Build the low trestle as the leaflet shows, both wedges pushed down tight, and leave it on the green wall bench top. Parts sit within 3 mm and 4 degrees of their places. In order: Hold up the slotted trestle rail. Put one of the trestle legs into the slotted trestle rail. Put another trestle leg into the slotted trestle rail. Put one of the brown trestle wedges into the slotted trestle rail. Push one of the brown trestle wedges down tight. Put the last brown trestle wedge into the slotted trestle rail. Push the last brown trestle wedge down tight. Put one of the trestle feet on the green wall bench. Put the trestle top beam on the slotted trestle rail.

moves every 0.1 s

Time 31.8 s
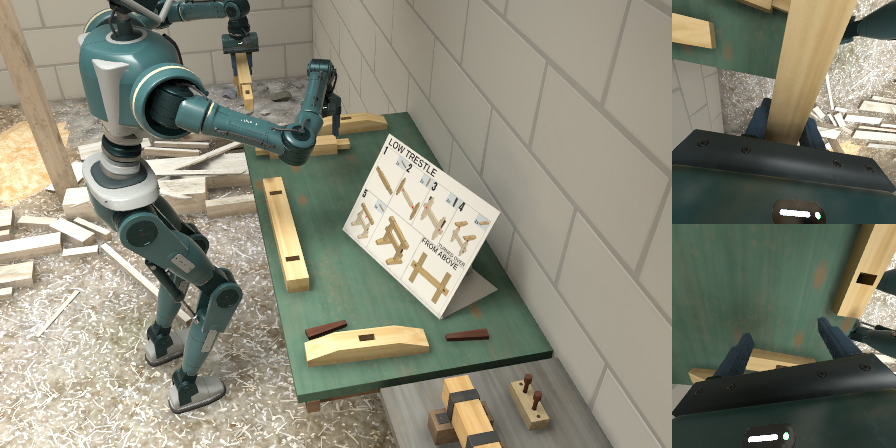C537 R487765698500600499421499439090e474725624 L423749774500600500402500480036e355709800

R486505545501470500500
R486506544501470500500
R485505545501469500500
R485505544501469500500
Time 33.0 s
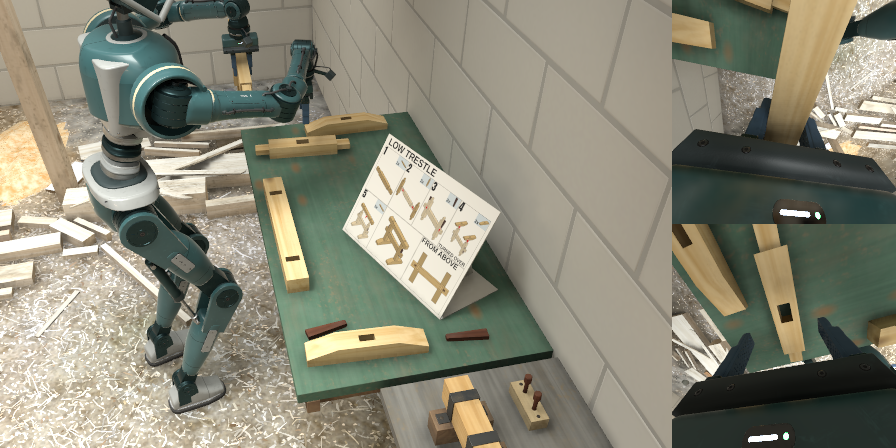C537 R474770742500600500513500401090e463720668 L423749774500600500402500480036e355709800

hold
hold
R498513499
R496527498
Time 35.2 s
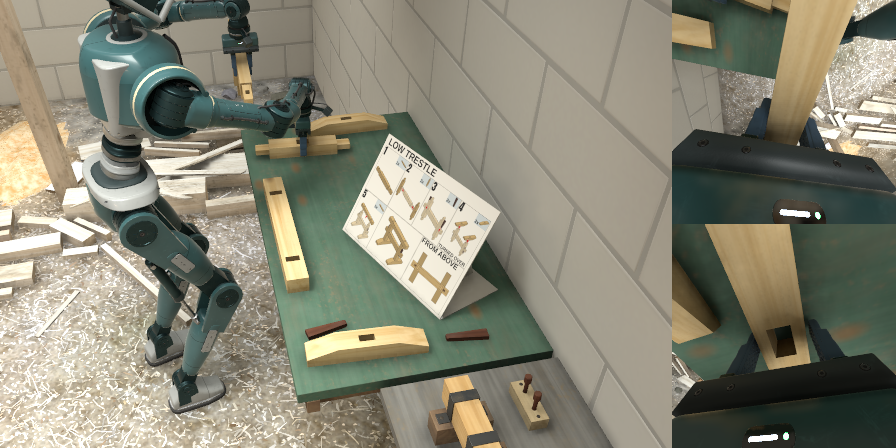C537 R472801741500600500513500401061e457732669 L423749774500600500402500480036e355710800

R500499500500500500460
R500500500500500500490
R500500500500500500490
R500500500500500500490
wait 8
R500485500 L504498494
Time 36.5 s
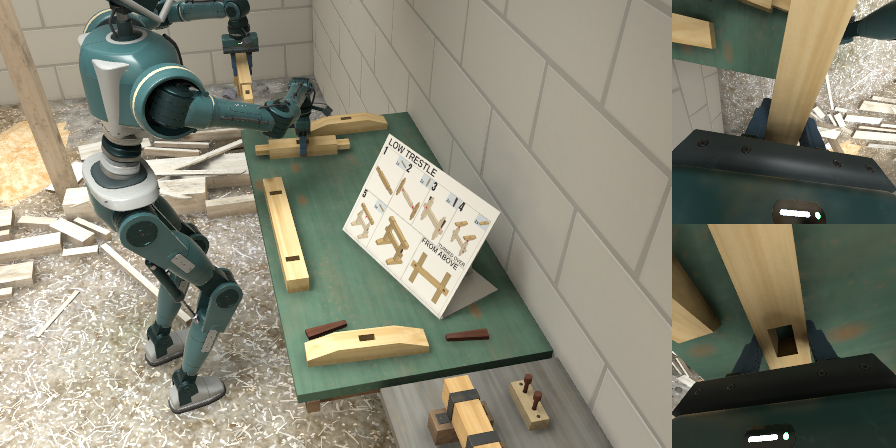C537 R472801741500600500513500401056e457732669 L423749774500600500402500480036e355710800

R500470500500501500500 L509498488
R504455499503504500500 L514498481
R509453497505507500500 L516498477
R518464495510514500500 L519498472
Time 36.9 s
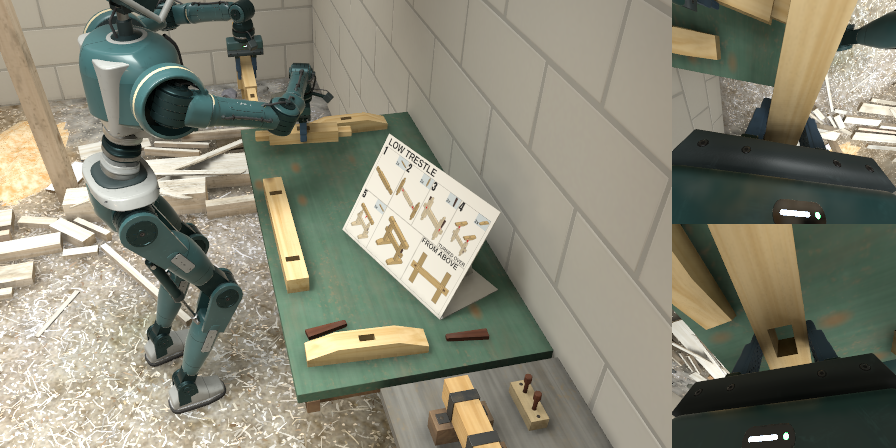C537 R473785740500600504508504400056e463728664 L428749767499600500402499480036e363711798

R523480494514520501500 L521498471
R527491493516524501500 L521498472e530496489
R528493493517524501500 L519498474501501499500e525488491
R528493493517524501500 L515498479e519489493
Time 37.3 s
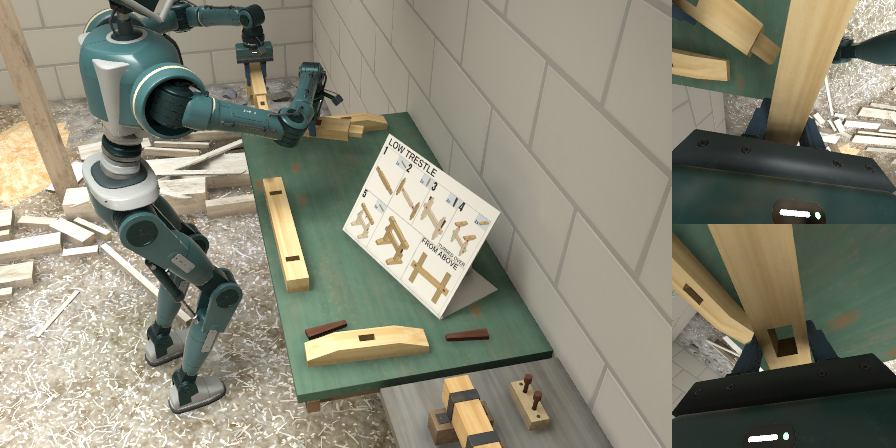C537 R484779738504597525477525406056e468730651 L437749755500600500402500480036e375709794

R528493492517524501500 L512498483e516495493
R528493490518523501500 L509497487e514498493
R528494488518523501500 L507497490e511499494
R527494484519522502500 L503498494e507499496
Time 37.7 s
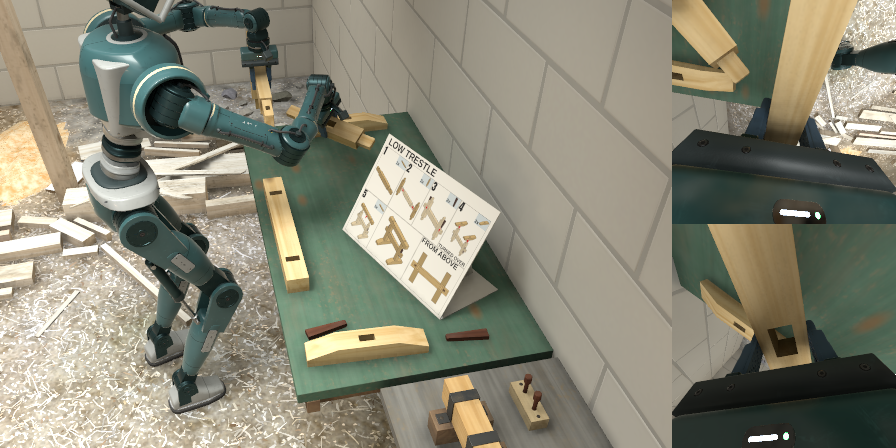C537 R496777733515588546447546429056e469735636 L441749749500600500402500481036e381708791

R526494481520521503500 Le502499499
R525496477521520503500
R525496475522519503500
R524496472523519504500
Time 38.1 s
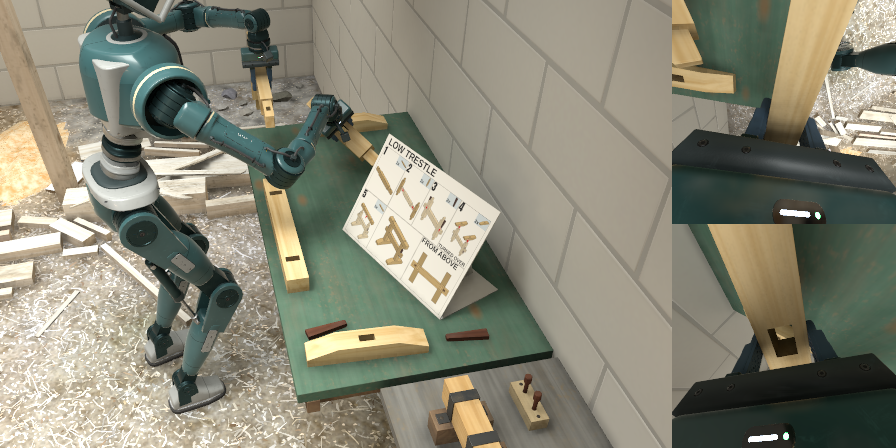C537 R506775725528572564429560463056e465742619 L441749749500600500402500481036e381708791

R523495470523518504500
R518492468524515505500
R511489466525512507500
R502485463527508508500e482495452
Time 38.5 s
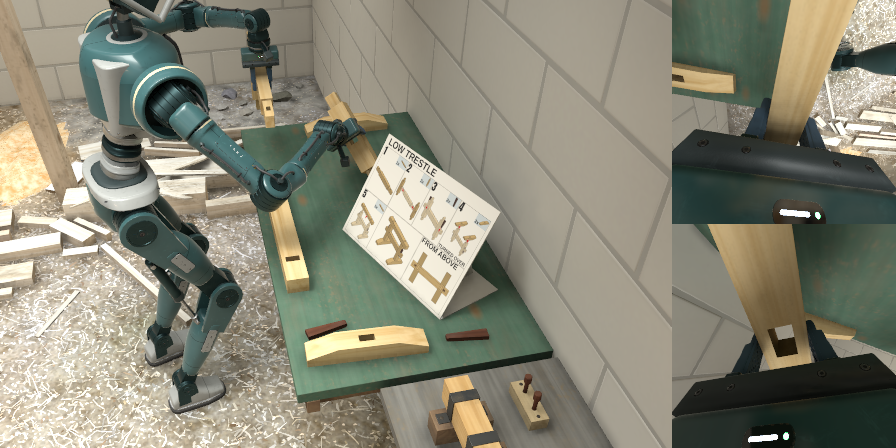C537 R513772711538549578420560502056e457746602 L441749749500600500402500481036e381708791

R494482463526503508500
R491482472520500506500e499470461 L500498500
R492488482512499505500e501476476
R492491488508498504500e494494486
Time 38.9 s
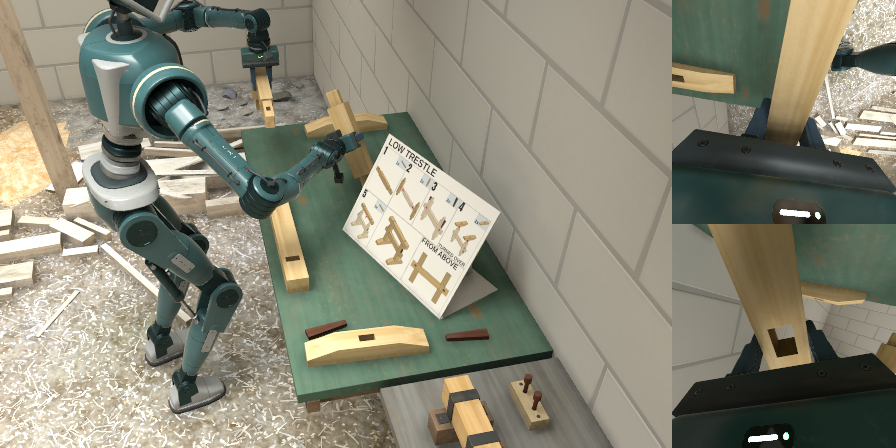C537 R510765699536529589415548519056e455737586 L441749749500600500402500481036e381708791

R491492488508498504500e484510489
R491491487509498504500e479518491
R491491488508498504500
R484487484509496506500
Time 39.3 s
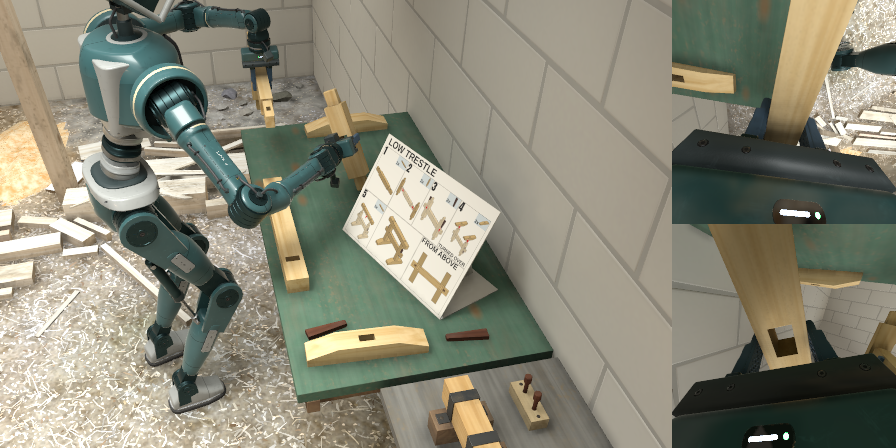C537 R507763694532521592411541522056e447742582 L441749749500600500402500481036e381708791

R469478476513490511500
R454471470514484515500e465506478
R445468472512480516500e473493475
R444470476509478516500e482486477
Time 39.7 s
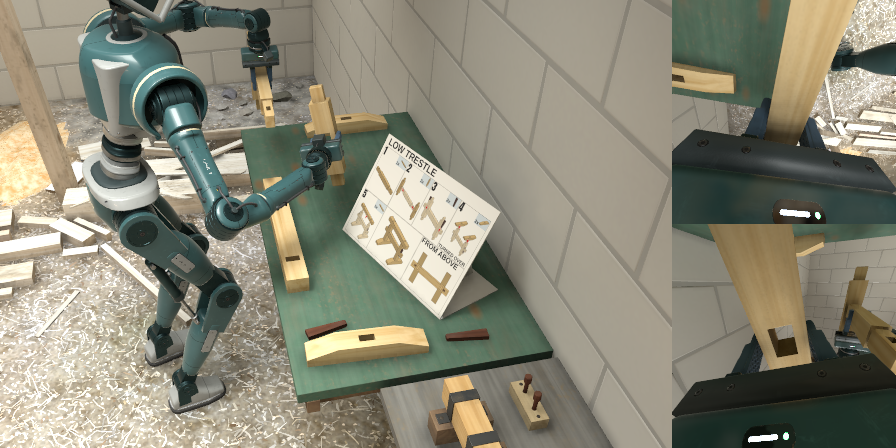C537 R490752684511509599403521509056e434744573 L441749749500600500402500481036e381708791

R447473479507478515500e483492484
R455476482506481513500e482502492
R466482486504486510500e485506497
R478490491503491507500e491504498
